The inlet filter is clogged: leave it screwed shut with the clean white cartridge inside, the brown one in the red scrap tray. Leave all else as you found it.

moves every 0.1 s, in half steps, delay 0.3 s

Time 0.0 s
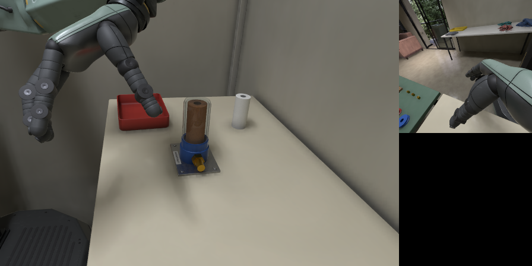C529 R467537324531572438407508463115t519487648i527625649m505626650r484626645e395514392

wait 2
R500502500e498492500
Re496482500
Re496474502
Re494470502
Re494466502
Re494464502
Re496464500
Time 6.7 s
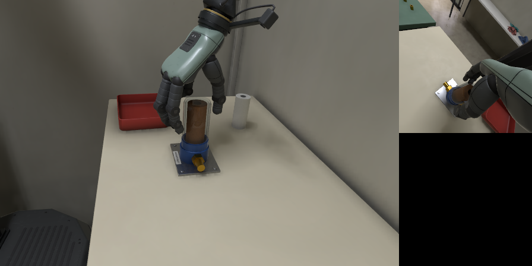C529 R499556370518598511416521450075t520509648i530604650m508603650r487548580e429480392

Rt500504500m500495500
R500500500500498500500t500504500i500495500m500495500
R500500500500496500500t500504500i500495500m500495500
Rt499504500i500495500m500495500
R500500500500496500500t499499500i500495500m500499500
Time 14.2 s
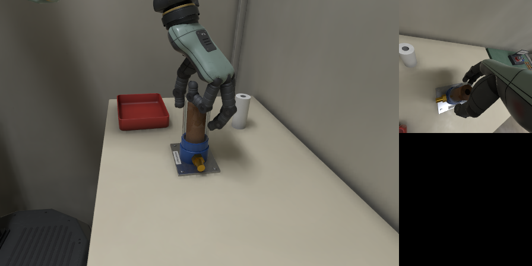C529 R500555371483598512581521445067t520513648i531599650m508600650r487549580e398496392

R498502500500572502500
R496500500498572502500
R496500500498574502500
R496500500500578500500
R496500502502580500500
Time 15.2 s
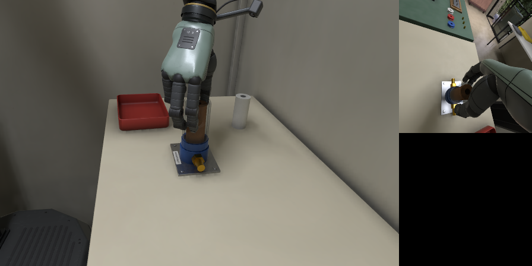C529 R499555371510598519458521412067t520513648i531599650m508600650r487549580e417488394

R498498500502532502500
R498498500500516502500
R500500502500504500500
hold
R500500500
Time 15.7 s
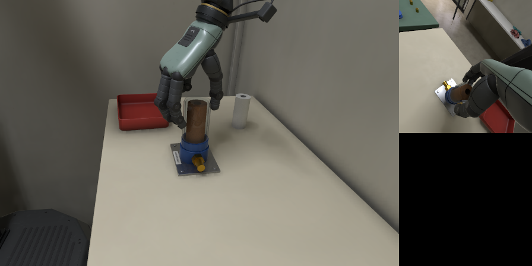C529 R499555371518598511417521448067t520513648i531599650m508600650r487549580e427481392

Rt500502500i500498500m500498500
Rt500505500i500495500m500495500
R500500500500498500500t500505500i500495500m500495500
R500500500500496500500t500505500i500495500m500495500
R500500500500496500500t500504500i500495500m500495500
R500500500500496500500t500504500i500495500m500495500
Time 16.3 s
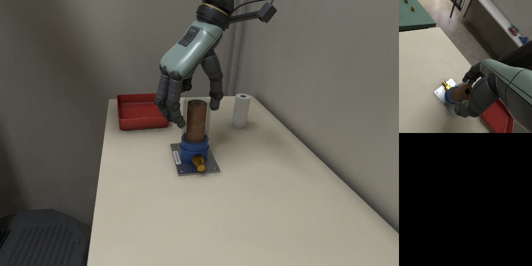C529 R499555371518598511416521450064t520515649i531597650m508598650r487549580e427481392

R500500500500494500500t500499500i500495500m500495500
R500500500500486500500t500503500i500498500m500498500
R502500500500472500500t500511499i499496499m500496499r500500497
R502500498500452500500t500519498i499493499m500493498r500500496
R502500498500434500500t500518497i499492498
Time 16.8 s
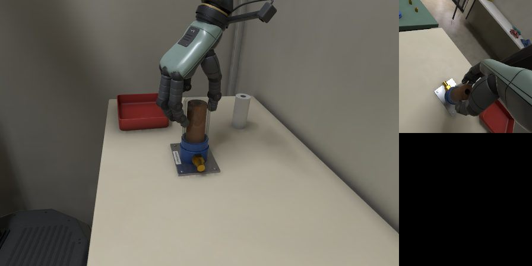C529 R499555371517598511418521446054t520518649i531591650m508591650r487549580e427481392

R504500498500424500500t501519497i499490499m500490498r500500497
R504500498500420498500i499489499r500500497
R504500498500418498500m500490497r500500497
R504500500500420498500r500500497
R504500500500422498500r500501497
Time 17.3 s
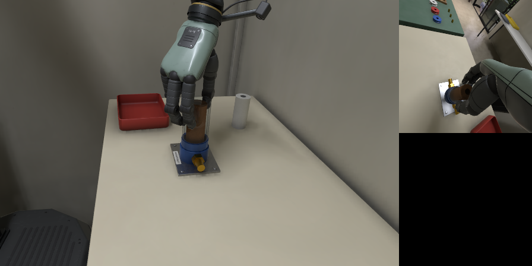C529 R499555371509598519454521414051t520520649i530591650m508591650r487549576e418487394

R504500500500424500500
R504500502500426500500r500501497
R504500502502428498500
R504500502502430498500
R504500502500432500500t501519497i500490498r499501498
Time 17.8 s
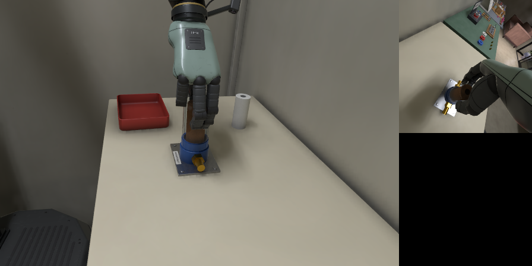C529 R499555371494598520527521406051t520520649i530590650m508590650r487550571e405494394

R502500504500434500500
R502500504502434500500
R502500504502434500500
R502500504502434500500
R502500504500434500500
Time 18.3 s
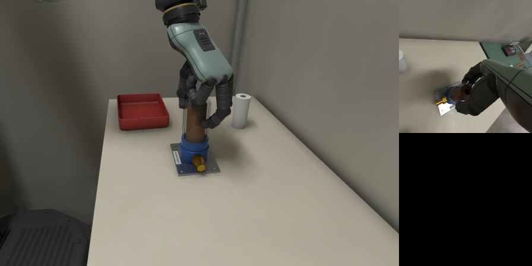C529 R500555371483598511579521443051t520520649i531590650m508590650r486551567e398496392

R502500504500434500500
R500498504502434500500
R500500504502432500500
R500500504500430500500
R498498504500430500500
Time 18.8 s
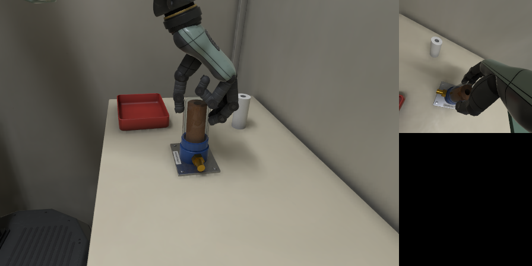C529 R500555371479598499598521501051t519520649i531590650m509590650r486551567e399495389

R498500504500428502500
R498500504500426502500
R496498504502424502500
R496498504502420502500
R496498502500418500500
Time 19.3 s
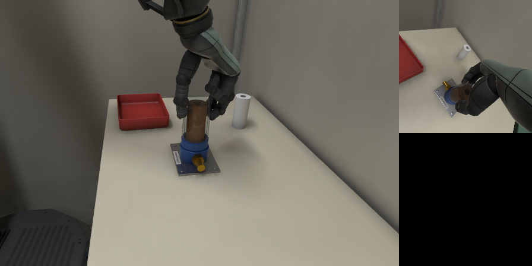C529 R500555372484598486576521562051t519519649i531590650m509590650r486551567e407492384

R496498502500420500500
R496496502500420502500
R496494502500418502500
R496494500498420502500
R496492500498424500500
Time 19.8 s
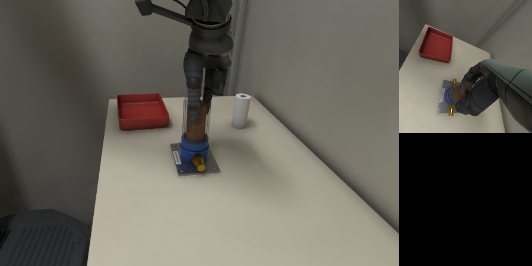C529 R499554372498598480512521597051t520519649i531590650m509590650r486551567e420484380

R496490500500432500500
R496490500500452502500
R498492500498472502500
R498492500498488500500
hold
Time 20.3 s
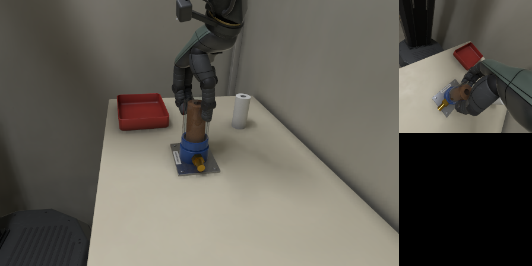C529 R499554372513598484444520580051t520519649i531590650m509590650r486551567e431476381

R498492500498500500500
hold
Rt500512498i499494499m499495499
R500494500498502500500t500502500i500499500m500499500
R500498500t500499500i500501500m500501500
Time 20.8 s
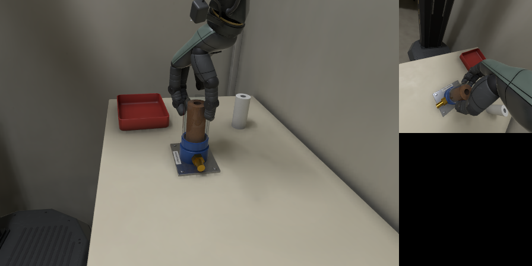C529 R499554372514598485434520572051t520520649i531590650m509590650r486551567e433475381

R500500502500504500500
R500502502500508500500t500499500i500501500
R500502500500516500500t500499500m500501500
R500502500500532500500t500496500i500504500m500504500
R502502502500554498500t500494500i500507500m500509500r500498505
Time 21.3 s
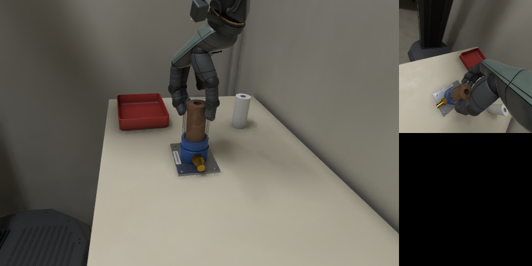C529 R499554372513598485435520573055t520518649i531592650m508591650r486551567e434474381

R502500502500570498500t500496500r501497507
R502500500500578500500i499504500m500504500r501498509
R504500500500580500500r501499507
R504502500500580500500t499501500r500500505
R502502500500582500500
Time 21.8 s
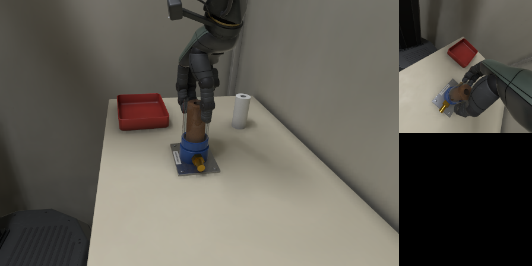C529 R499554372507598480469521593067t520512649i531598650m508599650r486549571e428478380

R502500498500582498500
R502500498500580498500r500500501
R502500498500578498500
R502502498498576498500
R502502498498574500500
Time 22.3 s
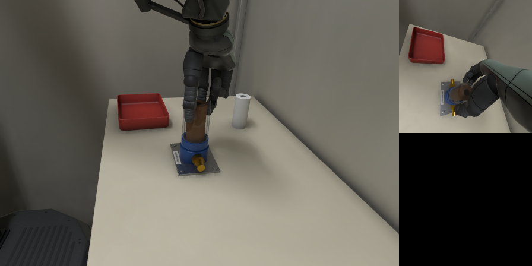C529 R500554372490598481543521588067t519513649i530599650m508599650r487548579e415487381

R502500498500572500500
R502500498500568498500
R500502496498568500500
R500500496498568500500
R500500498498566500500
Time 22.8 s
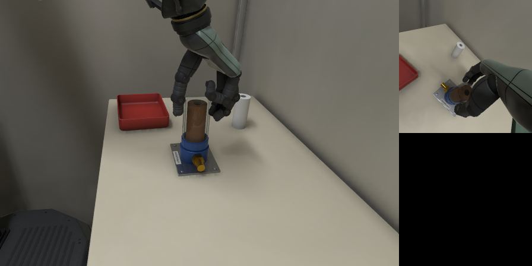C529 R500554372480598493591521537067t519513649i530599650m508599650r487548580e404493386

R498502498498564500500
R498500498500564500500
R498500498500564500500
R498500498498564500500
R498500498498566500500
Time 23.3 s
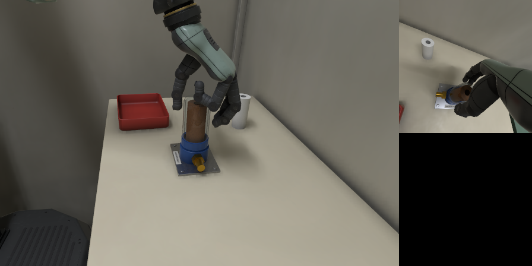C529 R500554371480598505594521475067t519513649i530599650m508599650r487548580e398496390

R498500498500568500500
R498500498500568502500
R498500498500570502500
R498500500500572502500
R498500500500574502500
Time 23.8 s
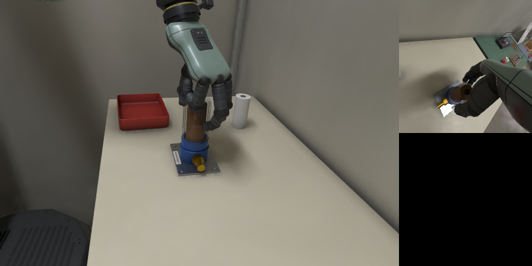C529 R500554371488598517561521424067t519513649i530599650m508599650r487548580e399496393

R496500500500576502500
R496500500500578502500
R496500502500580502500
R496500504500580502500
R498500502500580502500
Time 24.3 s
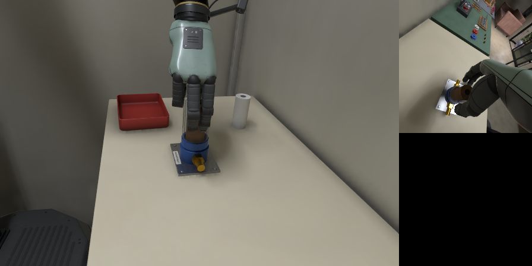C529 R499554371501598521497521402067t519513649i530599650m508599650r487548580e409492395

R498498502500576502500
R498498502500564500500
R498500502502546500500
R498500502502528502500
hold
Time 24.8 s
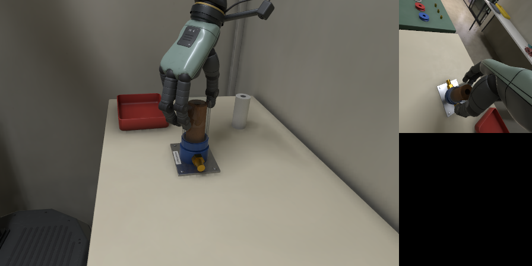C529 R499554371515598514430521431067t519513649i530599650m508599650r487548580e423484393

hold
hold
Rt500502500i500497500m500497500
R500500500500498500500t500504500i500495500m500495500
R500500500500496500500t500504500m500495500
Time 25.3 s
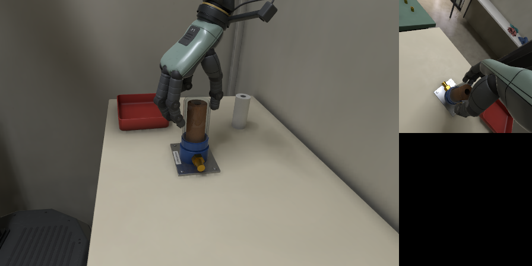C529 R499554371518598511416521450067t519513649i530599650m508599650r487548580e427481392

R500500500500496500500t500504500i500495500m500495500
R500498500500496500500t500504500i500495500m500495500
R500498500500496500500t500504500i500495500m500495500
R500500500500486500500t500499500i500495500m500495500
R502500500500474500500t500503499i500498499m500498499
R504500498500454498500t500511498i500495499m500496498r500501497
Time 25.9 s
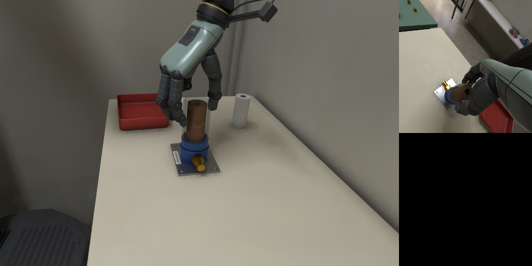C529 R499554371517598511418520447055t519518649i530592650m508592650r487548580e427481392

R504500498500434498500t501518497i499493499m500493498r500500496
R504498498500424500500t501518497i499491499m500492498
R504498498500420500500t501518497i499490499m500490498r500500497
R504500498500420498500r500500497
R504500500500420498500r500500497
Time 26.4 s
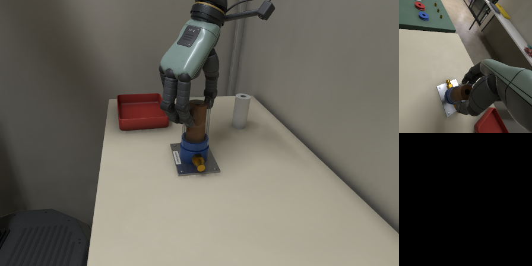C529 R499554371512598517441521422051t519520648i531591650m508591649r487549577e421485394

R504498500500422498500r500501497
R506500500502424498500r500501497
R504500502502426500500
R504498502500428500500r500501497
R504500502502430498500
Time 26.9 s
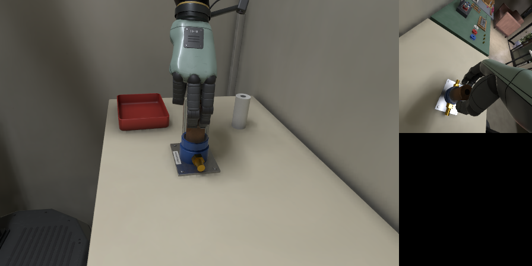C529 R499554371497598520511520403051t519520648i531590650m508590650r487548572e408492395

R504500502502430498500
R502498504502432500500t503519497r500502498
R502498504502434500500
R502500504502434500500
R502500504500434500500
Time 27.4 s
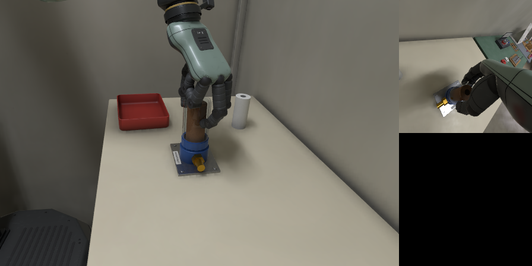C529 R500554371485598514571520432051t519520648i531589650m508590650r487550569e399496393

R502500504500434500500
R502500504502434500500
R500500504502434502500
R500498504500434502500
R500500504500432502500
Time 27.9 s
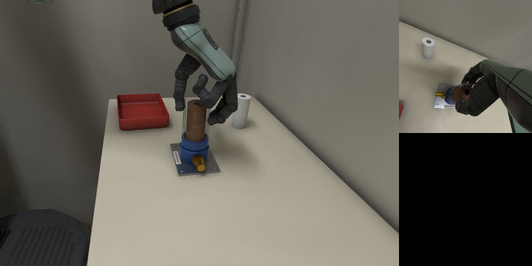C529 R500554371480598502597520488051t520520649i531589650m508590650r487552567e398496390

R498500506500428502500
R498498504502426502500
R498500504502426502500
R498500504500424502500t500519497m500492498
R496498504500422502500
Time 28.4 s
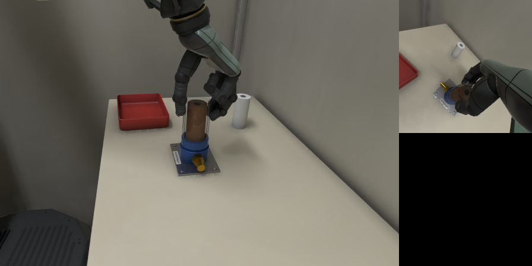C529 R500554372483598489584521550051t520519649i531589650m508589650r487552567e405493385

R496498502500420502500
R496498502500420502500
R496496502498420502500
R496496500498418502500
R496494500498418502500
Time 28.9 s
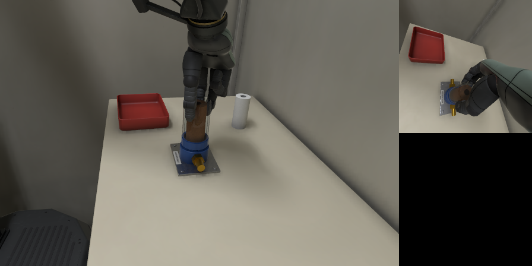C529 R499554372495598480528520594050t520519649i531589650m508589650r487552567e418486380

R496492500498422500500
R498492500498432500500
R498490500498450502500
R500490500498468502500
hold
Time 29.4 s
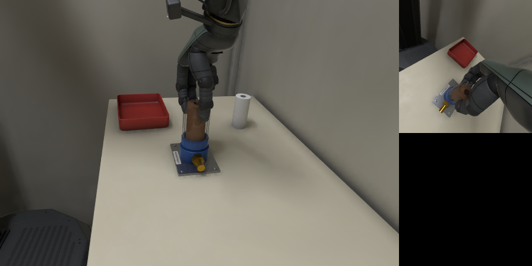C529 R499554372510598482455521587051t521520649i531589650m508589650r487552567e429477380

hold
R500494500t498517497i499491498m500492498
R500496500t499508499i500496499m500497499
R500498500498504500500t501500500i500501500m500501500
R500500500498506500500t500499500
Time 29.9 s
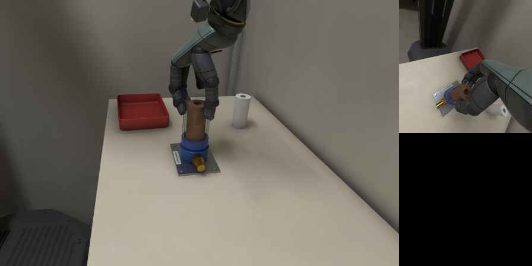C529 R499554372514598486434520573051t521520649i531590650m508590650r487552567e433474381

R500500502498514500500
R500502502498526498500t500499500i500501500m500501500
R502502500500548498500t500498500i500502500m500502500
R502500500500566500500t501495500i500507500m500506500r500499502
R502500502500576500500t500493500i499509500m500507500r500498506
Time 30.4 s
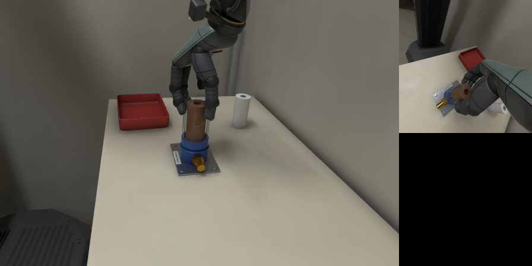C529 R499554372513598484438520576054t521518649i531591650m508591650r487552567e433474381

R504500500500580500500t499496500i499506500
R502502500500580500500t499499500i500502500r500499506
R502502500500580498500t499501500r500499506
R502502500500582498500i500499500r500499506
R502500498500582498500r500499504
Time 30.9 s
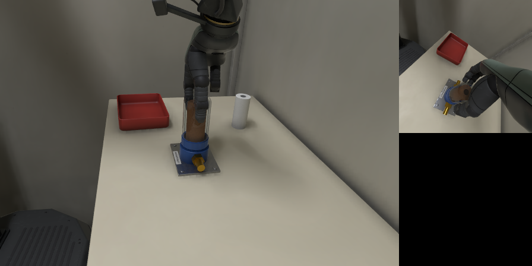C529 R500554372501598479494521598068t520512649i531600650m509598650r487550572e425481380

R502500498500578498500
R502502498500576500500
R502502498500574500500r500500501
R502502496498572500500
R500500496498570498500
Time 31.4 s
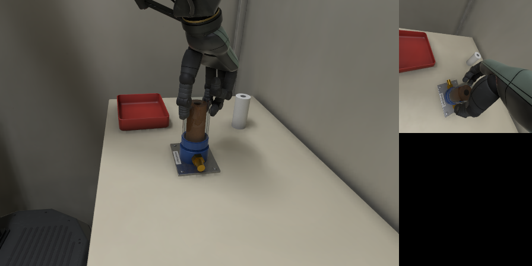C529 R500554372486598484564521574067t520513649i531599650m509599650r487549579e411490382

R500500498498568498500
R500500498500568500500
R500500498500566500500
R500502496498566500500
R498502498498566500500
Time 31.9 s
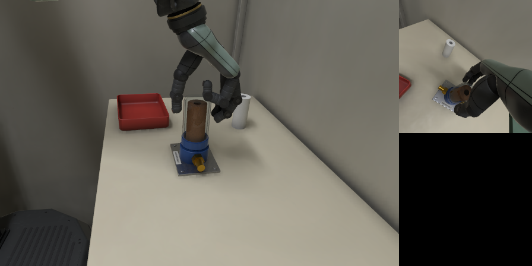C529 R500554371479598497596521516067t520513649i530599650m509599650r487549580e401495387

R498500498498566500500
R498500498500566500500
R498500498500566500500
R498500498498568502500
R498500498500568502500
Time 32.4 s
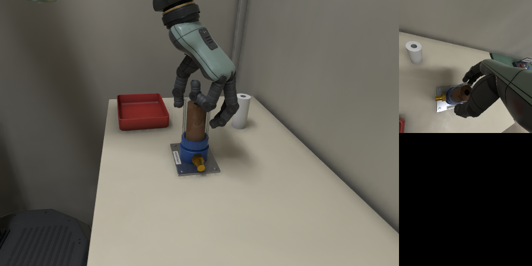C529 R500554371482598510587521455067t520513649i530599650m509599650r487549580e398496391

R498500498500570502500
R496500500500572502500
R498500500498574500500
R496500500498576502500
R496500500500578502500
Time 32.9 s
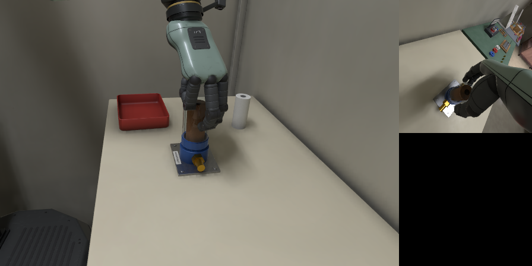C529 R499554371491598520541521411067t520513649i530599650m509599650r487549580e403495394

R498500502502580500500
R498500502500580502500
R496498502500580502500
R496498504502576502500
R498500502502568502500
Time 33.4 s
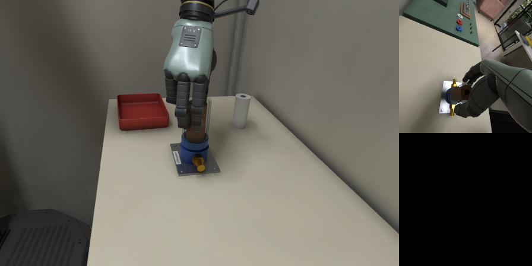C529 R499554371507598520470521407067t520513649i530599650m509599650r487549580e414489395

R500500502500550502500
R498498500500530500500
R498498500502514500500
hold
hold
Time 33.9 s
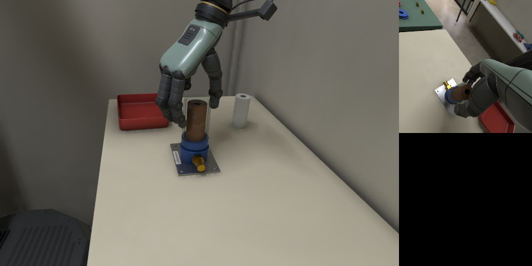C529 R499554371517598511419521445067t520513649i530599650m509599650r487549580e426481393

hold
R502500500500498500500t500502500i500498500m500497500
R500500500500496500500t500505500i500496500m500495500
R500500500m500495500
R500500500500496500500t500504500i500495500m500494500
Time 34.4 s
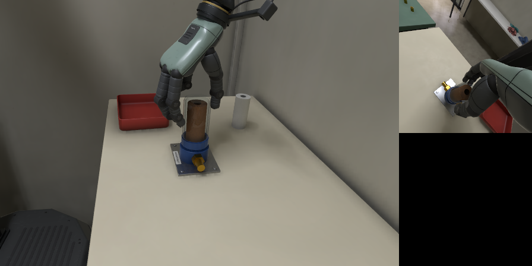C529 R499554371518598511416521450067t520513649i530599650m509599650r487549580e427481392

Rt500504500i500495500m500494500
R500500500500496500500t500504500i500494500m500494500
R500500500500486500500t500504500i500494500m500500499
R502500500500474500500t500502499i500498499m500498499
R502500500500454500500t500509499i500495499m500494498r500500498
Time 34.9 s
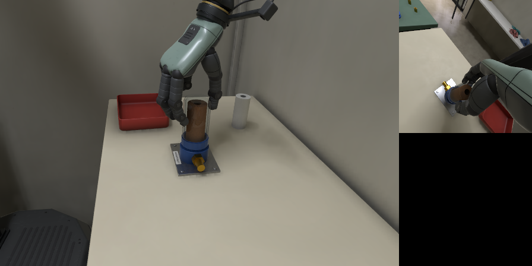C529 R499554371518598511418521447055t520518649i530593650m508592650r487549580e427481392

R502500498500434500500t500515498i499492499m499490498r500500496
R504500498500424498500t500518498i499491499m499490498
R504500498500422498500t500518497i499490498m500489497r500500496
R504500500500420498500m500489498r500500497
R504500500500420498500r500500497
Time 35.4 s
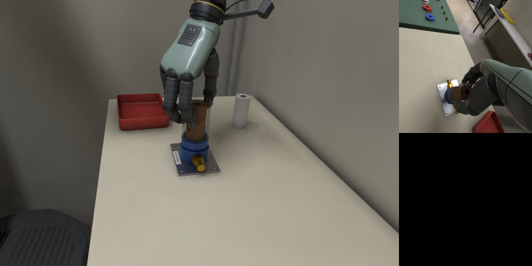C529 R499554371511598518447521418051t520520649i531591650m508590650r487549577e421485394

R504500500500422498500t501518497r500500497
R504500502500424498500
R504500502500426498500r500501497
R504500502500428500500
R504500502500428500500t500519497i499491499r500501497
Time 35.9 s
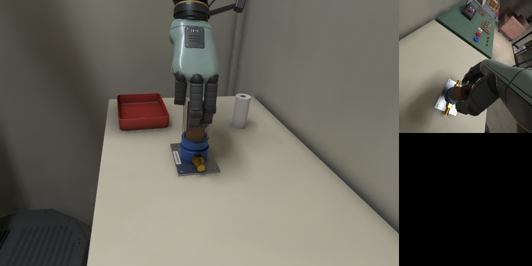C529 R499554371496598521518521404050t520520649i531590650m508590650r487549572e408492394

R504500502502430498500
R502500502502434498500t500519497r500501498
R502500502500434500500
R502500504500434500500
R502500504502434500500
